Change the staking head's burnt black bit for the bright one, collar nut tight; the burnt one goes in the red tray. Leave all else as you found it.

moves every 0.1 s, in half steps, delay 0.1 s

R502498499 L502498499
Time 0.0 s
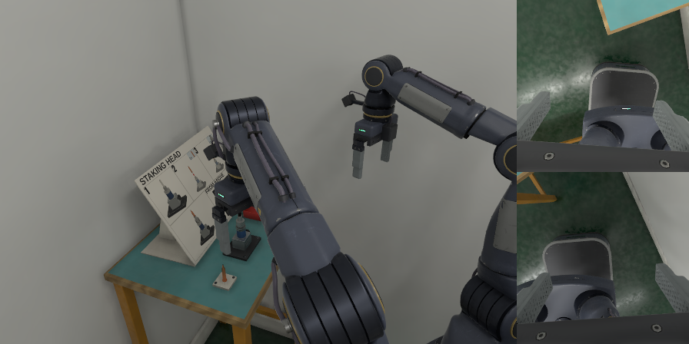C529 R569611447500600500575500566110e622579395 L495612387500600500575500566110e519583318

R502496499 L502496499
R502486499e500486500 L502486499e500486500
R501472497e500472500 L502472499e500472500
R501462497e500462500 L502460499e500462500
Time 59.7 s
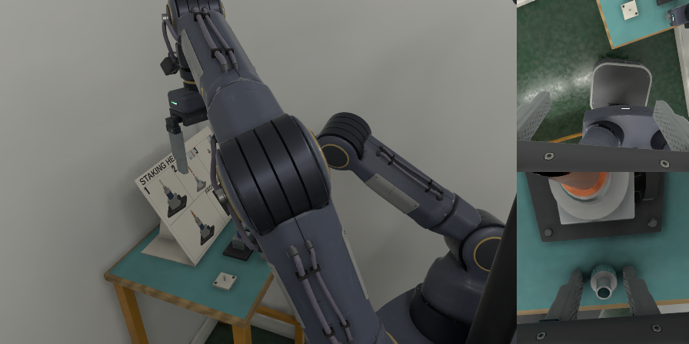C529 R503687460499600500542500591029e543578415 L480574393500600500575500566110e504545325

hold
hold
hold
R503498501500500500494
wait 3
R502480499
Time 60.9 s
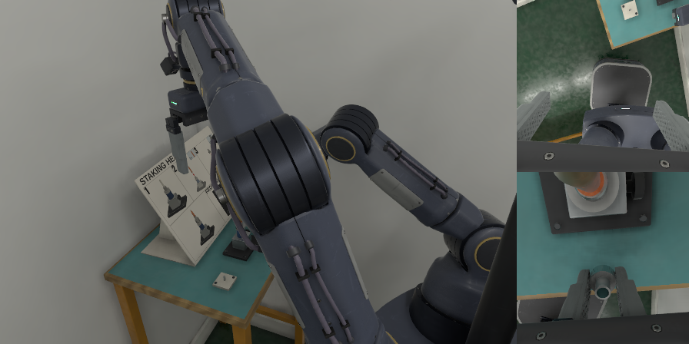C529 R503674460500600500541500591025e547571412 L480574393500600500575500566110e504545325

R502412499500454500500
R503420501500430500500
R500426500500412500500
R498432501500406500500
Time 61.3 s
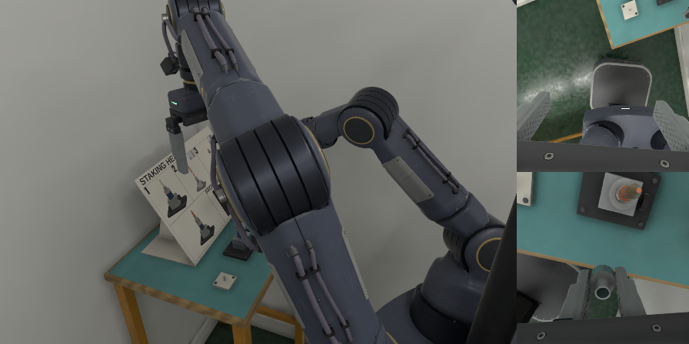C529 R503656460499600500494500600025e556563413 L480574393500600500575500566110e504545325

R495434503500402500500
R486448507500404500500e512498521
R473462514500402500500
R461478517502400499500
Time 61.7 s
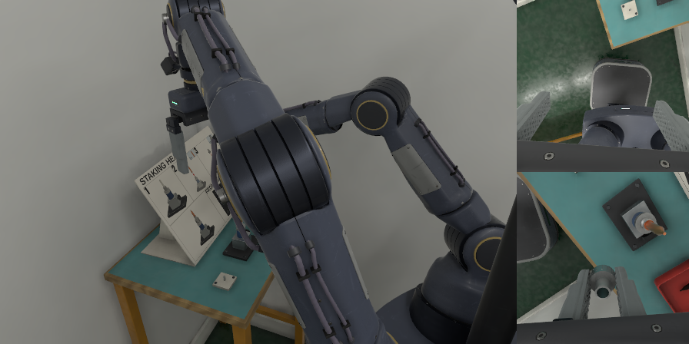C529 R499645461500600500429500571025e560562418 L480574393500600500575500566110e504545325

R455488523500402500500
R451494524500402500500
R451496524500406500500
R462498519501418502500
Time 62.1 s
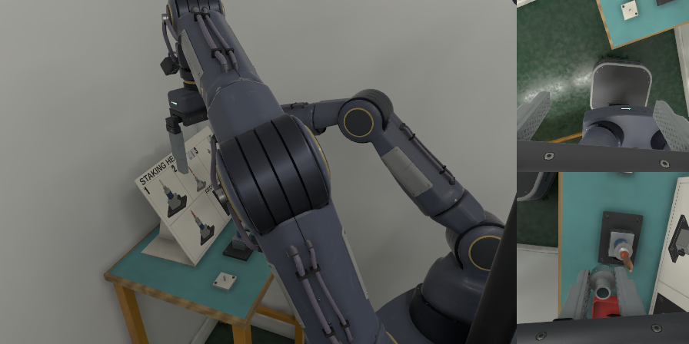C529 R488643467501600500400501505025e554571426 L480574393500600500575500566110e504545325

R476502511499432503500
R486512507499430503500
R491520504500432500500e487522509
R497514502500458500500
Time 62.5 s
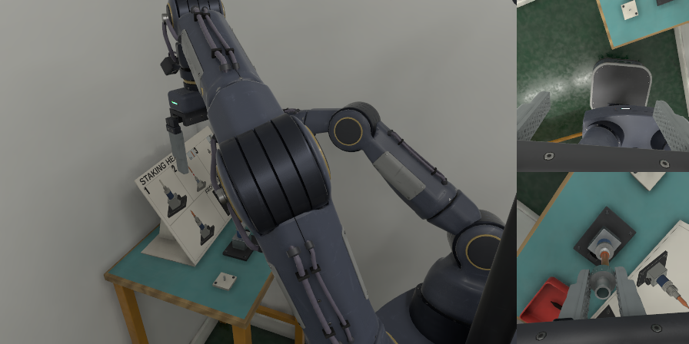C529 R484646469500600500411500455025e552577430 L480574393500600500575500566110e504545325

R499504498
R503498501501498502500
hold
hold
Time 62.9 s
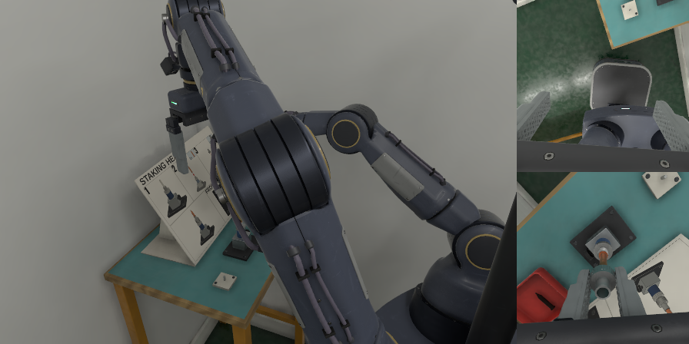C529 R484647469499600500414499449025e552577430 L480574393500600500575500566110e504545325

R502510499
R500522500
R500530500
R502532499
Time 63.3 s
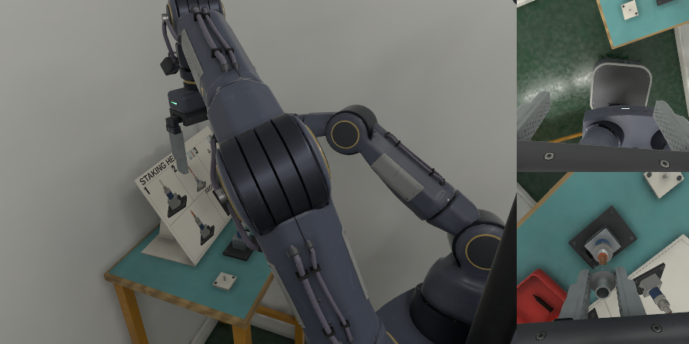C529 R483651469499600500414500449025e551578430 L480574393500600500575500566110e504545325

R503536498
R502536499
R502534499
R502532499
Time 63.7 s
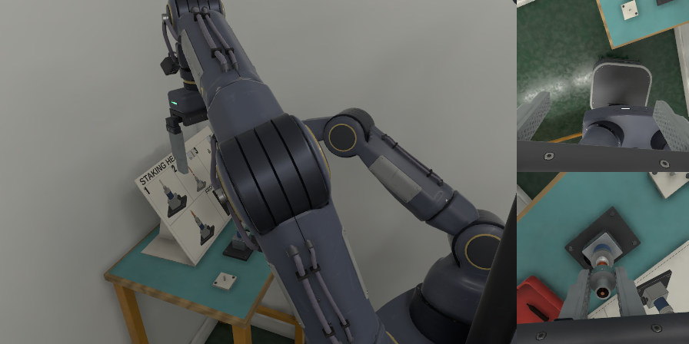C529 R483659469499600500414500449025e550580431 L480574393500600500575500566110e504545325

R502524499
R502514499
R502510499
R502510499
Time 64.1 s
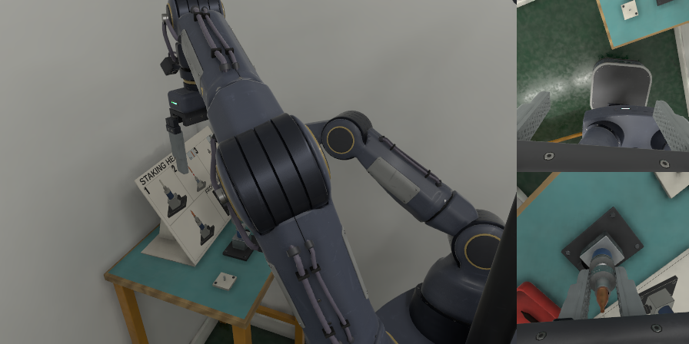C529 R483663469500600500414500449025e549582432 L480574393500600500575500566110e504545325

R502506499500500500500
hold
hold
R502502499500532500500
R502502499500568500500
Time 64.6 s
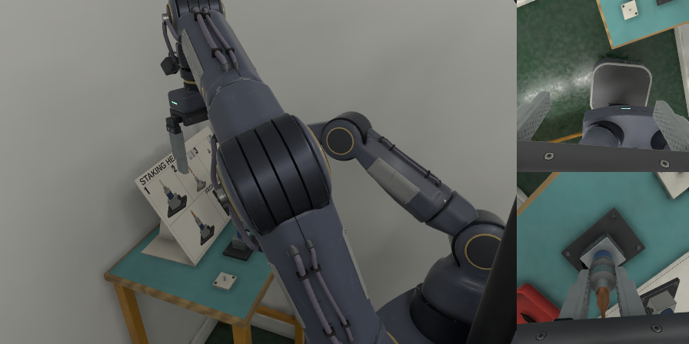C529 R484663469500600500413500451025e549582432 L480574393500600500575500566110e504545325

R502502499500592500500
R502502499500606500500
R500502500500614500500e482506478
R500502500500612500500
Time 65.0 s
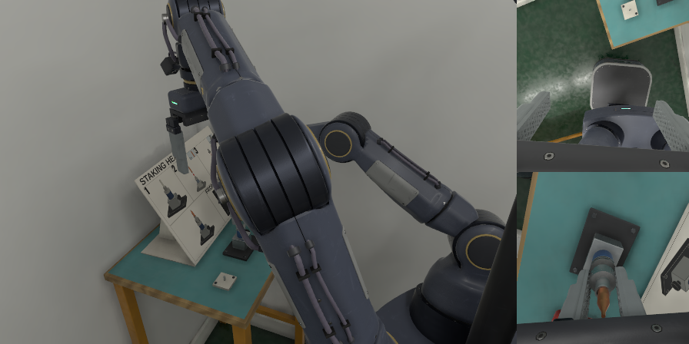C529 R484663469500600500402500520025e547582428 L480574393500600500575500566110e504545325

R500502500500612500500
R500502500500612500500
R500502500500614500500
R500502500500614500500
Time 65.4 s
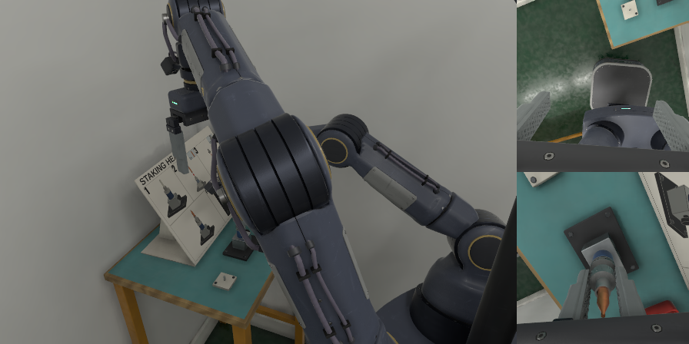C529 R484664469500600500448500585025e544582425 L480574393500600500575500566110e504545325

R500502500500614500500e484510480
R500502500500614500500
R500502500502612499500
R500502500502612499500
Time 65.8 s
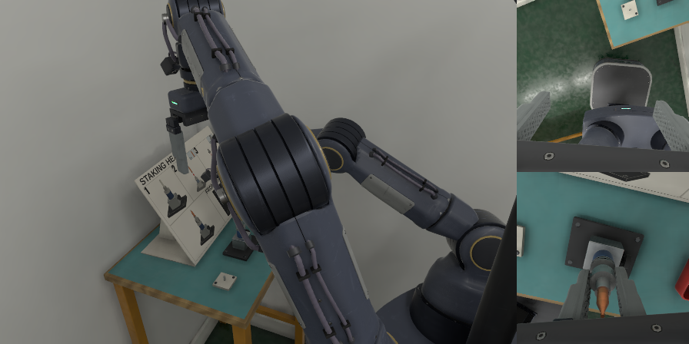C529 R484664469500600500529501596025e542583421 L480574393500600500575500566110e504545325

R500502500501614502500
R500502500501614502500
R500500500501614502500e485512481
R500500500500614500500
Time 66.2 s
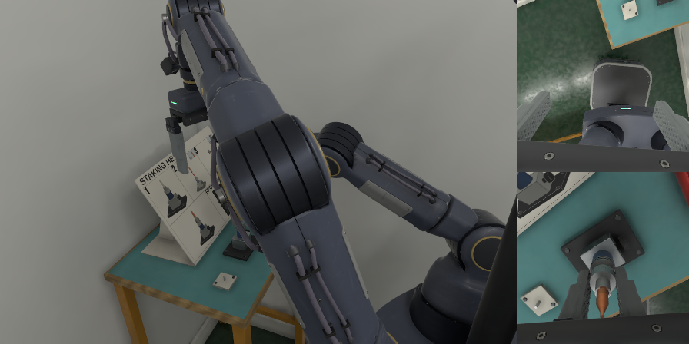C529 R484664469500600500590500543025e539585417 L480574393500600500575500566110e504545325

R500500500500614500500
R500500500501614502500
R500500500503612501500
R500500500502614499500
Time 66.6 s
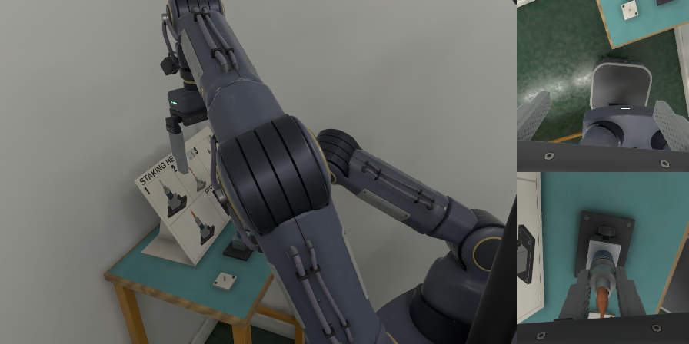C529 R484664469500600500593500462025e537587414 L480574393500600500575500566110e504545325

R500500500500614500500e485520486
R500500500501614502500
R500500500501612502500
R500500500501612502500
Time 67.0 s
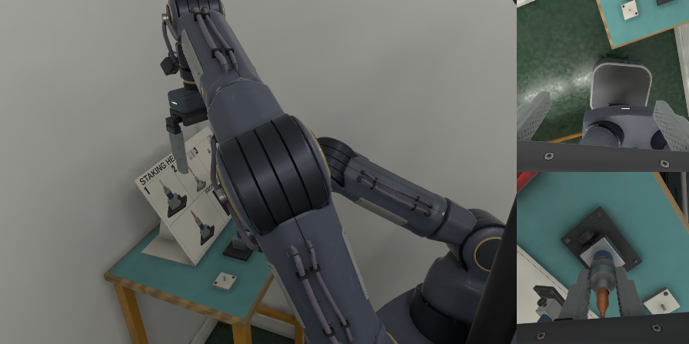C529 R484664469500600500533500406025e535590412 L480574393500600500575500566110e504545325

R500500500500598500500
R500500500500580500500
R500500500501548502500
hold
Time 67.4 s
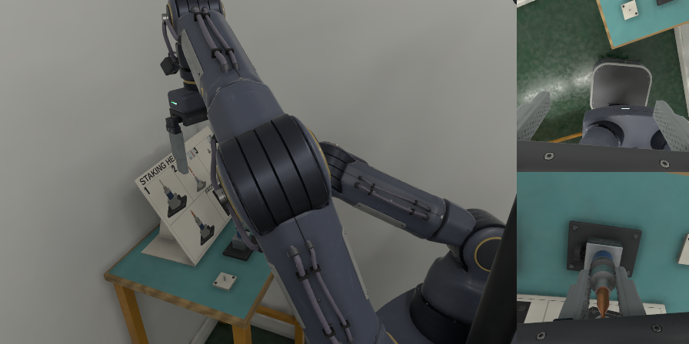C529 R484664469500600500469500405025e534591410 L480574393500600500575500566110e504545325

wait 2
R502498499
hold
R502498499500500500500
hold
R502498499500500500511
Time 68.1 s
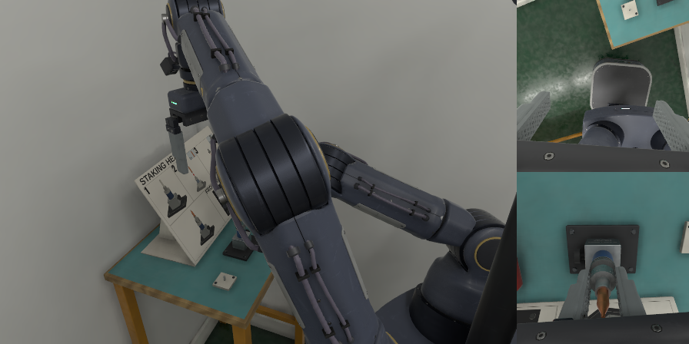C529 R484664469500600500466500406025e534591410 L480574393500600500575500566110e504545325

R502500499500498500500
R500500500500484500500
R500500500500456500500
R503500501500428500500
R504498499500406500500
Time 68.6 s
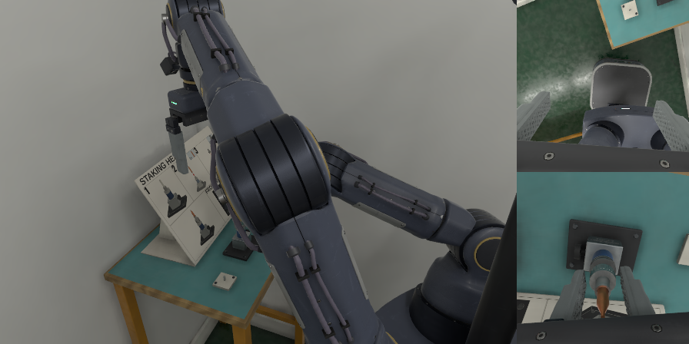C529 R483664469500600500496500400036e535590412 L480574393500600500575500566110e504545325

R503498498500394500500
R502498499500390500500e507494510
R503498501500388500500
R503498501500390500500
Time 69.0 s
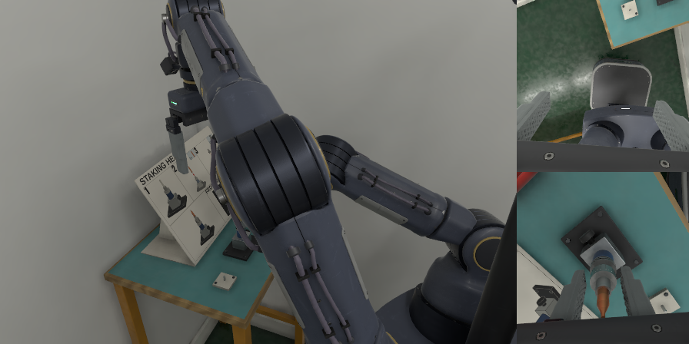C529 R483664469500600500569500428036e536588414 L480574393500600500575500566110e504545325

R503498501500390500500
R502498499500388500500
R502498499498390501500e508496512
R502498499498388501500
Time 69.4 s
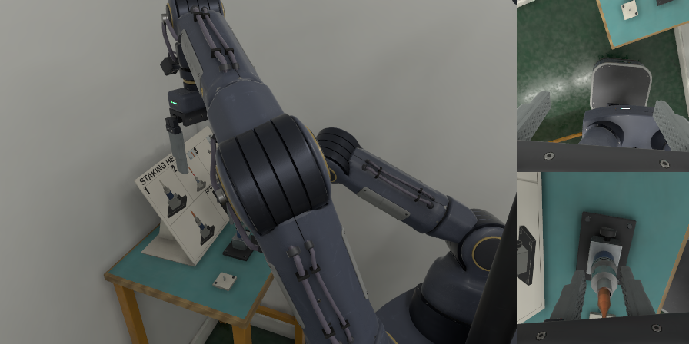C529 R483664469500600500600500502036e539585417 L480574393500600500575500566110e504545325

R504500499500388500500
R503498498500390500500
R502498499500388500500
R501498502500388500500
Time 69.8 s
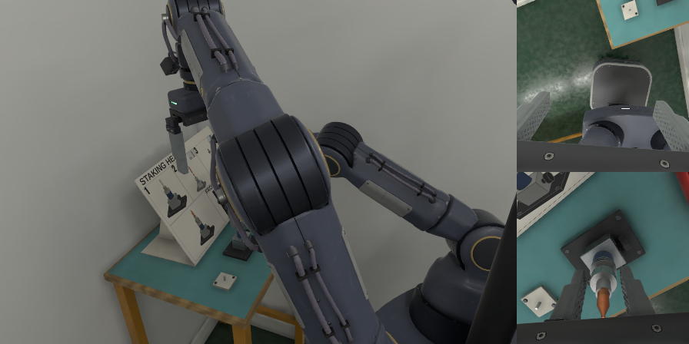C529 R483664469500600500566500575036e541584420 L480574393500600500575500566110e504545325

R503498501500388500500
R502498499500390500500e508498512
R503498498500388500500
R503498498500390500500
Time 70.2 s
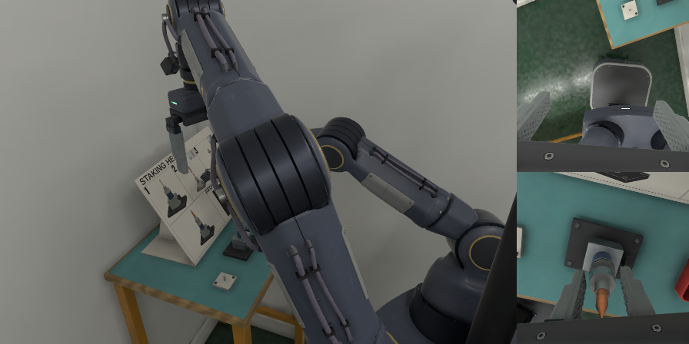C529 R483664469500600500489500599036e543583423 L480574393500600500575500566110e504544325

R502498499500388500500
R503498501500390500500
R502498499500390500500
R502498499500390500500
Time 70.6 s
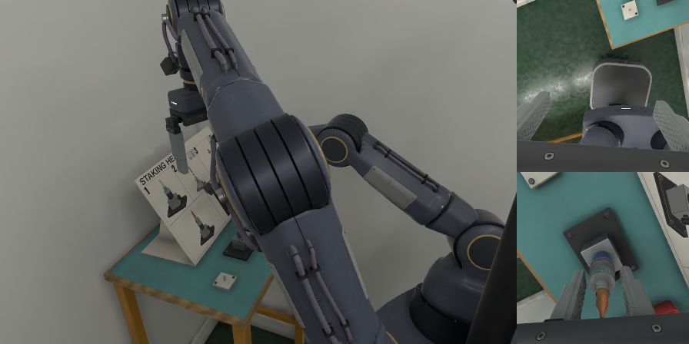C529 R483664469500600500419500559036e546582428 L480574393500600500575500566110e504544325

R502498499500388500500e507504514
R503498501500388500500
R502500499498394501484
R502498499498408501500
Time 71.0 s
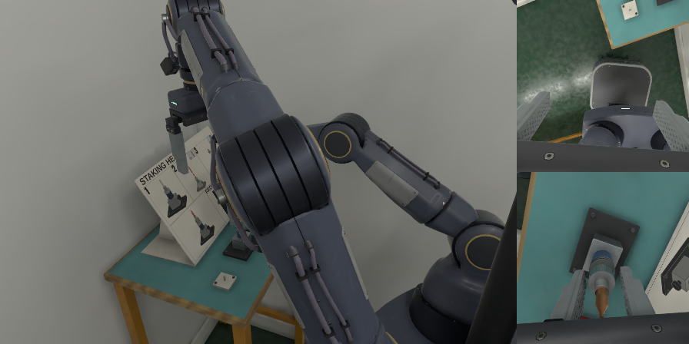C529 R483664469500600500402500481036e548582431 L480574393500600500575500566110e504545325

R503498501501428502500
R502498499501460502500
R503498498500500500500
R502498499500540500500
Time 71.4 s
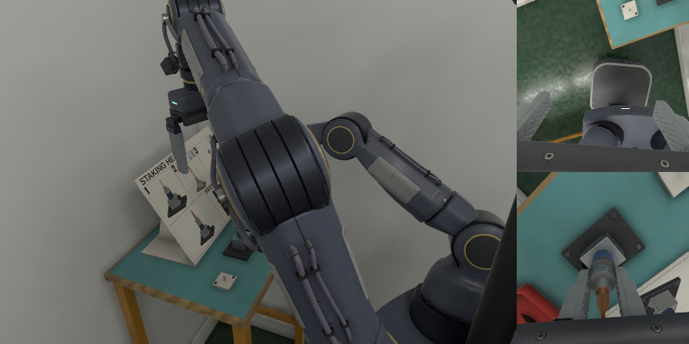C529 R484664469500600500412500452025e550582433 L480574393500600500575500566110e504545325

R502498499500572500500
R502498499500594500494e485502481
R501498497500608500500
R501498497500610500500
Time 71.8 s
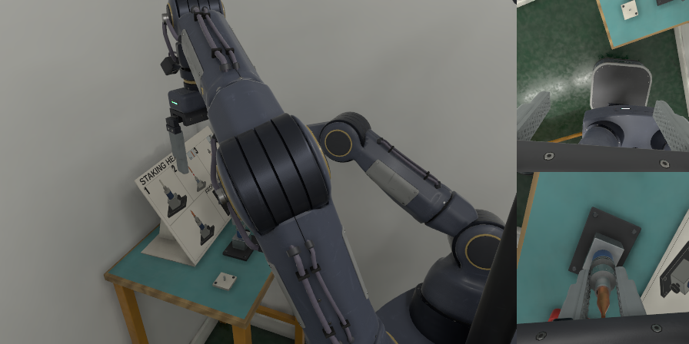C529 R484664469500600500401500515025e547582429 L480574393500600500575500566110e504545325

R501498497500612500500
R499498498500610500500
R499498498500612500500
R499498498500612500500e484508480
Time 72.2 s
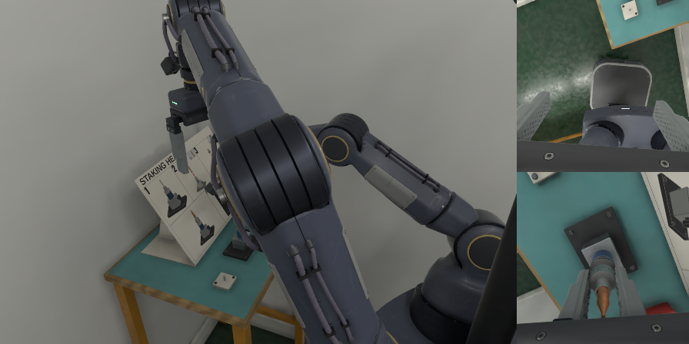C529 R484664469500600500446500584025e545582426 L480574393500600500575500566110e504545325

R499498498500610500500
R499498498500612500500
R499498498501612502500
R498498501501612502500
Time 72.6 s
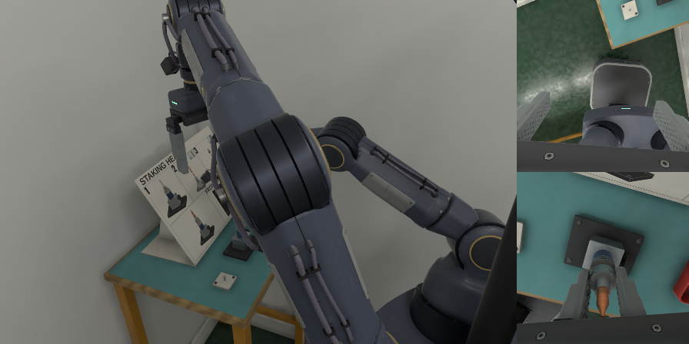C529 R484664469500600500524500597025e543583422 L480574393500600500575500566110e504545325

R498498501500614500500
R498498501501612502500e485512481
R498498501501610502500
R498498501503612501500
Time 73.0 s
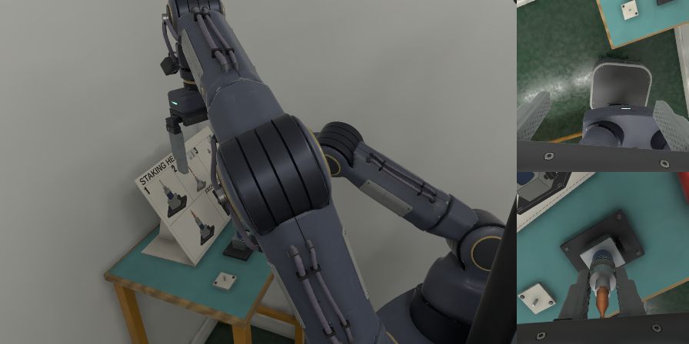C529 R484664469500600499589500546025e540585418 L480574393500600500575500566110e504545325

R498498501503610501500
R499498503501612502500
R501498502501610502500
R501498502502610499500e487516485
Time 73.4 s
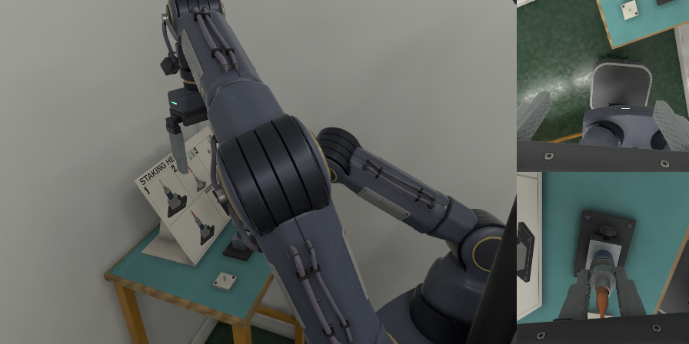C529 R484664469500600500594500465025e538586416 L480574393500600500575500566110e504545325

R501498502500612500500
R501498502501610502500
R501498502503612501500
R501498502502610499500
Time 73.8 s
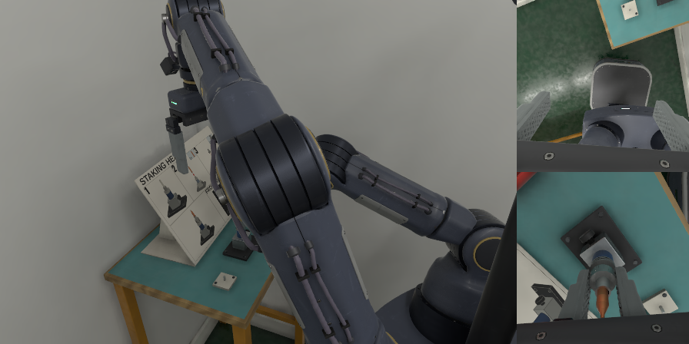C529 R483664469500600500536500407025e536589413 L480574393500600500575500566110e504545325

R503498501500604500500e489516488
R503498501501596502500
R502498499502572499500
R502498499500536500500
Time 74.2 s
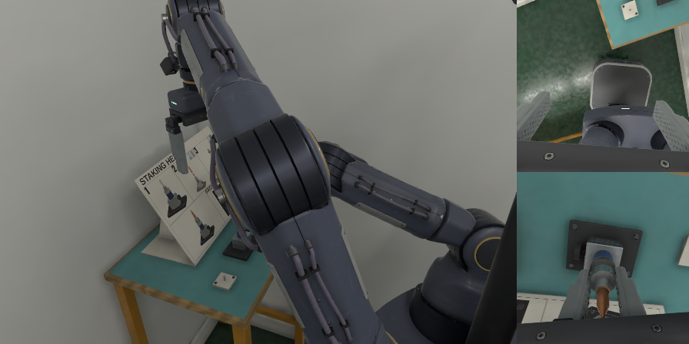C529 R483664469500600500470500405025e534591411 L480574393500600500575500566110e504545325

R502498499501510502500
hold
R502498499500500500500
hold
hold
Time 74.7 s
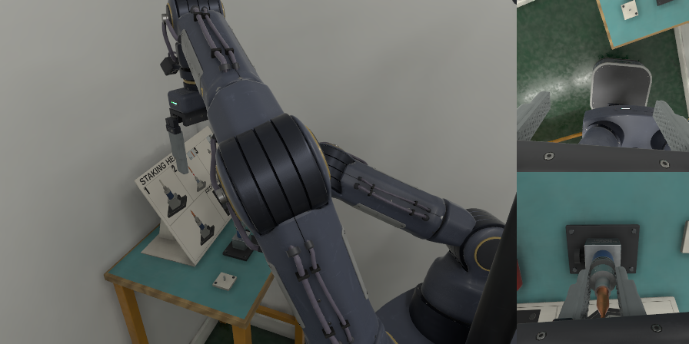C529 R483664469500600500465500406025e534591410 L480574393500600500575500566110e504545325

R502498499500498500511
R502498499500490500500
R502498499500464500500
R502498499500436500500
R503498501500412500500
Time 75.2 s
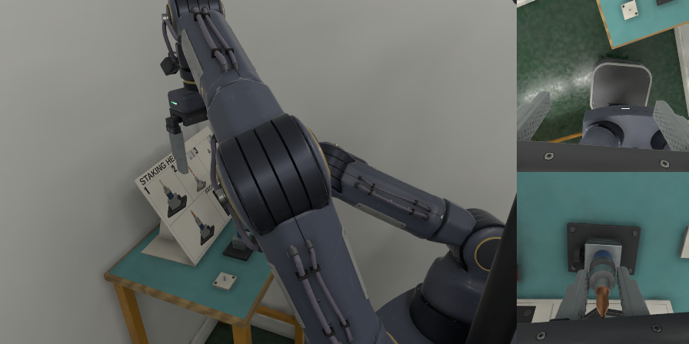C529 R483664469500600500483500401036e534590411 L480574393500600500575500566110e504545325

R503498501500396500500e507494510
R503498501500392500500
R503500498500390500500
R502498499500388500500
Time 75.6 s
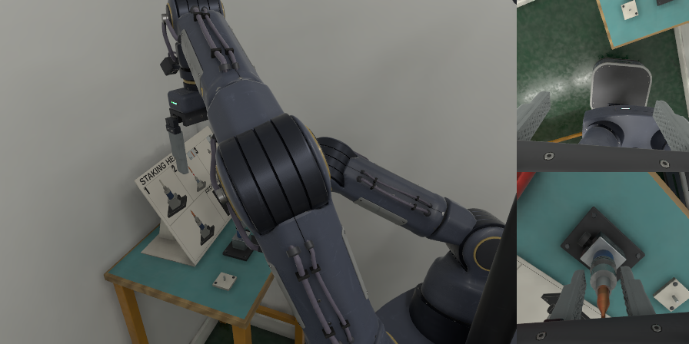C529 R483664469500600500556500417036e536588413 L480574393500600500575500566110e504545325

R503498501500388500500
R503498501500388500500e507496514
R503500498500388500500
R503498498500388500500
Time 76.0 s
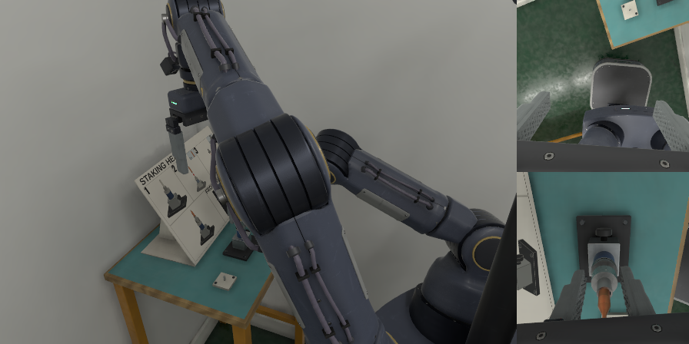C529 R483664469500600500599500486036e538586416 L480574393500600500575500566110e504545325

R503496501500390500500
R503498501500390500500
R502498499500390500500e506498515
R502500499500388500500
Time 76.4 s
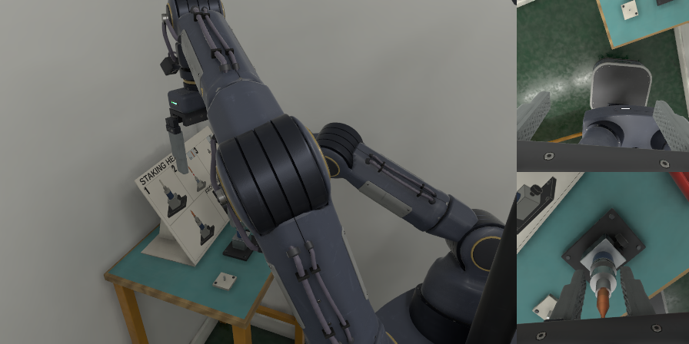C529 R483664469499600500577500563036e541584420 L480574393500600500575500566110e504545325

R502500499500388500500
R503498501500390500500
R502496499500388500500
R502498499500390500500e507500514
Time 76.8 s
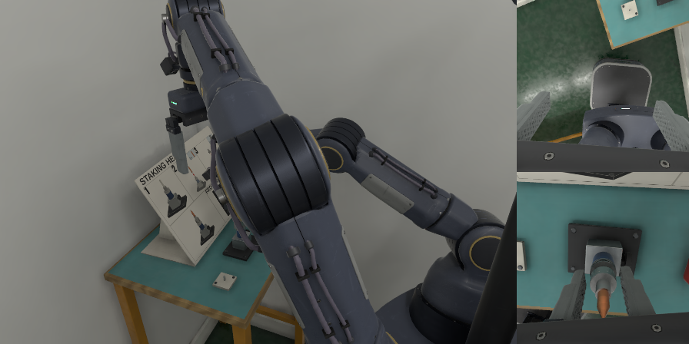C529 R483664469499600500504500600036e544583424 L480574393500600500575500566110e504545325

R502500499500392500500
R503500501500390500500
R503498501500390500500
R504498499500388500500
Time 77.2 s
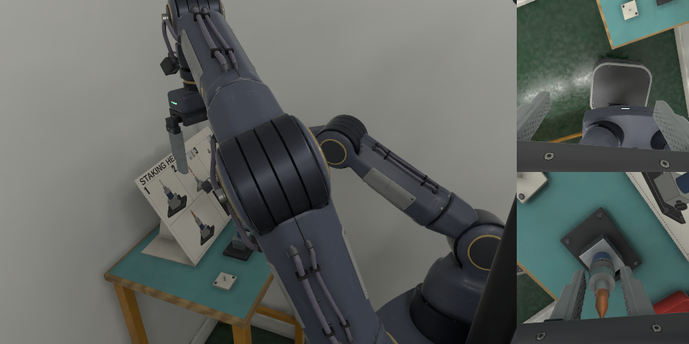C529 R483664469500600500430500571036e546582427 L480574393500600500575500566110e504545325

R503498498500388500500
R502498499500390500500e506504513
R502498499500392500484
R502498499500404500500
